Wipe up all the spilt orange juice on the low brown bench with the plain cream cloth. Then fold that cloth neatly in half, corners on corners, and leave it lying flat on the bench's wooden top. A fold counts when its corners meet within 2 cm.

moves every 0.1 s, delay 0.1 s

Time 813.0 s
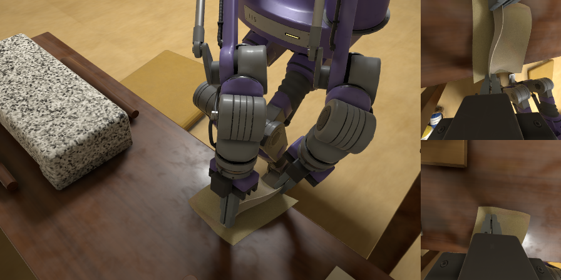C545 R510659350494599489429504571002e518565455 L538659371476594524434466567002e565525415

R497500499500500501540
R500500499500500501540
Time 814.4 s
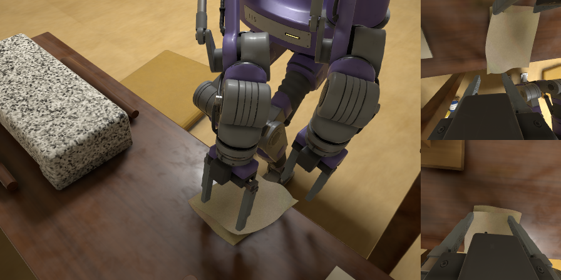C545 R507656355486598485429501571080e518552458 L546645363492599509430488570054e567512427

R499516503 L511457489494500494500
R499516500 L509465491496499496500
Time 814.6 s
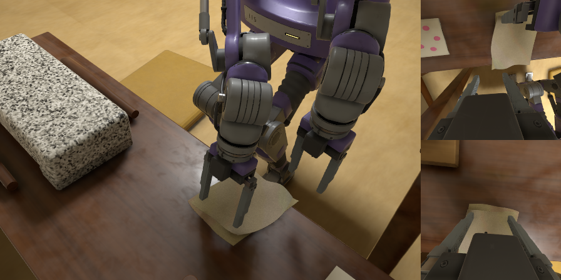C545 R506659356484597484429500571080e518553458 L548636361497600503430495571054e569507434

R499514499 L506476494497500498500
R495509495 L504488497
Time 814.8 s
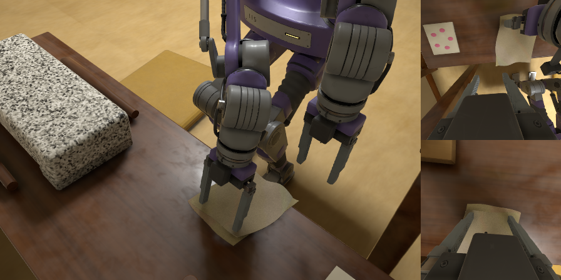C545 R506663356484597484429500571080e518555457 L550628359500600500429499571054e570505437

R490504491 L501497499500500499503
R486504486
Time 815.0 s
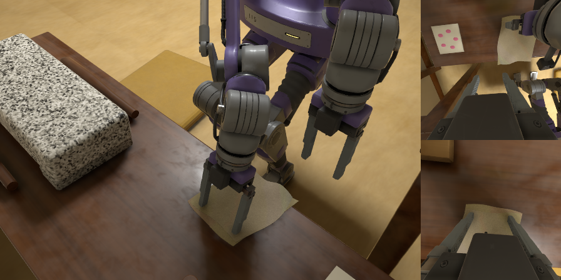C545 R505663355484598484429500570080e517557457 L551627359500600500429500571054e571505438

R483504484 L499501499500500500500
R484504485
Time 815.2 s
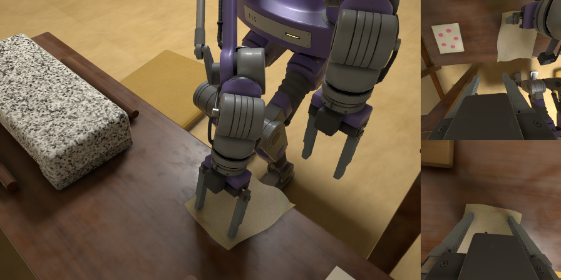C545 R502663352485598485429500571080e516562456 L551627359500600500429500571057e570505438

R486504487
R491504492
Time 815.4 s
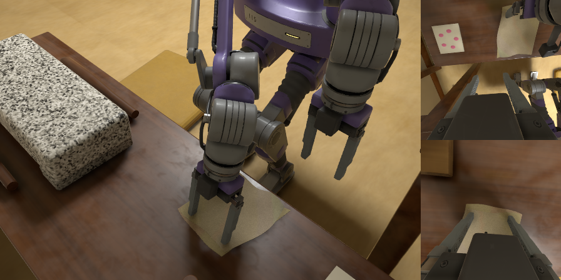C545 R499663349485598485429500570080e516566455 L551627359500600500429500571057e571505438

R495504496
hold
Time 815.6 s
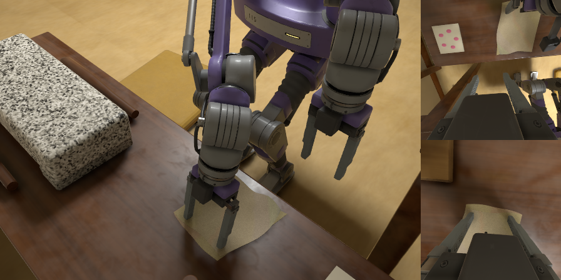C545 R499663348485598485429500571080e516567455 L551627359500600500429500571057e570505438

hold
hold
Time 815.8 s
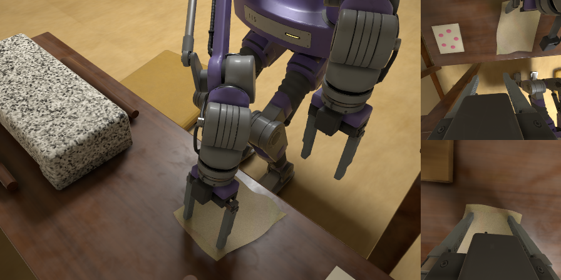C545 R498663348485598485429500571080e516567455 L551627359500600500429500571057e570505438

hold
hold
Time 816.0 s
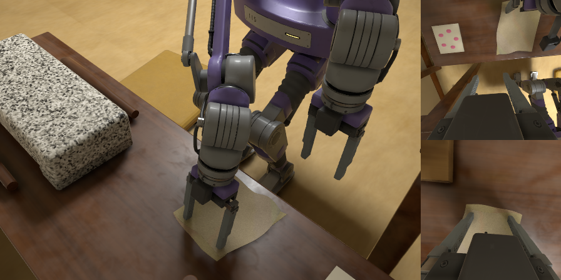C545 R498663348485598485429500571080e516567455 L551627359500600500429500571057e570505438

hold
hold
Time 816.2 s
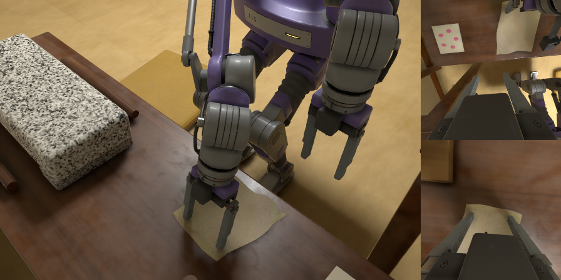C545 R498663348485598485429500571080e516567455 L551627359500600500429500571057e570505438

R498491499
R498478500
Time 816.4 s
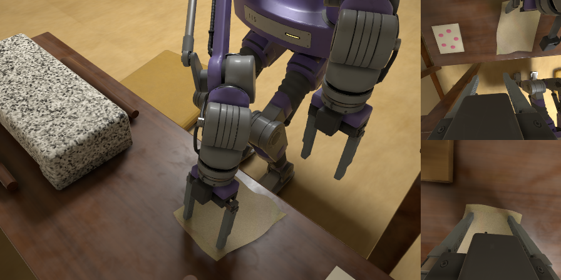C545 R498663348485598485429500571080e516566455 L551627359500600500429500571057e570505438

R500466509501500499500 L500500499
R501460519504500496500
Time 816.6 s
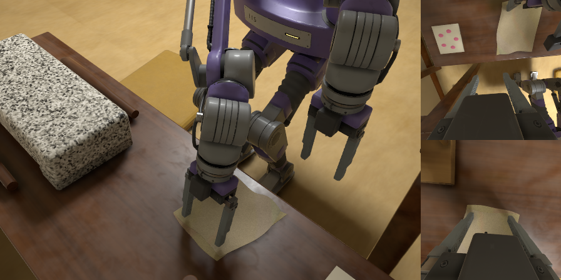C545 R498657348485598485429500571080e515559456 L550627358500600500429500571057e570505438

R501460527506500494500 L500500500
R501461532507500493500
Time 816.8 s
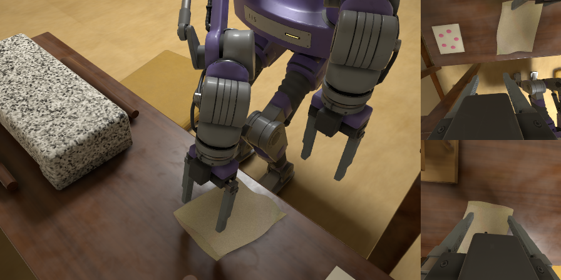C545 R498646355489599489429500571080e514550459 L551627358500600500429500571057e570505437

R502463534507500493500
R502465532507500494500
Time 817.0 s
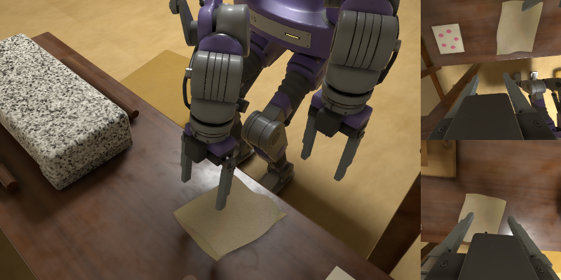C545 R498640361493600493429500571080e512541463 L551627358500600500429500571057e570505437

R502473525505500495500
R501482517504500496500
